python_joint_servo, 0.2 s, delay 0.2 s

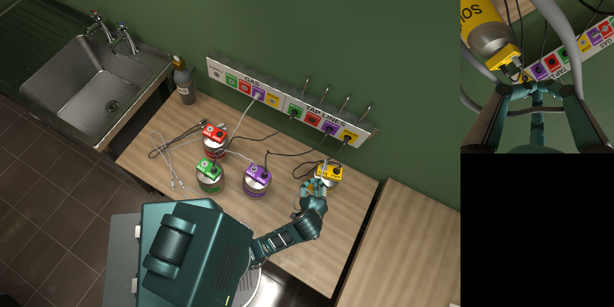R joints -16 7 135 16 -108 -60, 428 250 318, 31 89 -33, -31 43 85, 0, tips 0 -8 151, 6 3 151, -6 3 151. Torso joints 728. Base. Camera 113 -41 1293, 1 41 -91, 100 -8 -2
arm.servo_j([-0.287, 0.126, 2.360, 0.283, -1.882, -1.045])
arm.gripper.move(0.000)
arm.move_thumb(0.000, -0.008, 0.151)
arm.move_index(0.006, 0.003, 0.151)
arm.move_middle(-0.006, 0.003, 0.151)
torso.move(0.728)
base.move(0.000, 0.000, 0.000)

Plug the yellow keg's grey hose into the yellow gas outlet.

arm.servo_j([-0.209, 0.064, 2.312, 0.223, -1.872, -1.111])
arm.move_thumb(0.000, -0.004, 0.149)
arm.move_index(-0.001, 0.000, 0.147)
arm.move_middle(0.003, -0.002, 0.146)
